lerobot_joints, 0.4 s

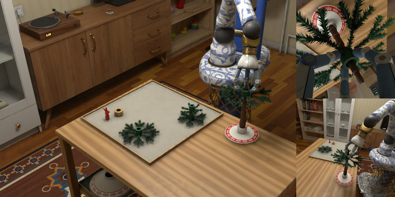R joints -29 18 7 98 -14 42 28, 516 299 235, 39 11 -91, 88 25 41, 30, tips 0 -19 144, 23 11 146, -22 10 145. Torso joints 462. Base. Camera 1951 726 1123, -71 -46 -53, -51 86 -5
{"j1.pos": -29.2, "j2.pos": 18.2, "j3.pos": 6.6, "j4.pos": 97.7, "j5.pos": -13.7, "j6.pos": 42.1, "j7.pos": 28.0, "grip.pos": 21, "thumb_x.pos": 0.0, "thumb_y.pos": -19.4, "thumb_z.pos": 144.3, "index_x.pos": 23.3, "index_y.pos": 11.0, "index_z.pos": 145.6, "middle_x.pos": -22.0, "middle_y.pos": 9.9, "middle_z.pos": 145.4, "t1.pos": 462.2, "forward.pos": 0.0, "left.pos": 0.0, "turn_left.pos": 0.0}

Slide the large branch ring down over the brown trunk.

{"j1.pos": -30.2, "j2.pos": 21.8, "j3.pos": 5.6, "j4.pos": 103.0, "j5.pos": -16.7, "j6.pos": 33.3, "j7.pos": 31.7, "grip.pos": 11, "thumb_x.pos": 0.0, "thumb_y.pos": -10.8, "thumb_z.pos": 140.4, "index_x.pos": 6.3, "index_y.pos": 4.7, "index_z.pos": 138.5, "middle_x.pos": -5.1, "middle_y.pos": 4.5, "middle_z.pos": 138.4, "t1.pos": 462.2, "forward.pos": -0.1, "left.pos": -0.1, "turn_left.pos": 0.0}
